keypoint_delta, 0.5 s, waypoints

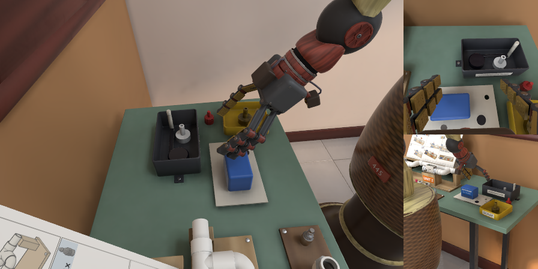R 32 346 364, -64 77 3, -4 -7 100, 108. Camera 474, -4 70 71, 100 5 0

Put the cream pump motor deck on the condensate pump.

R568545469457437479449457479
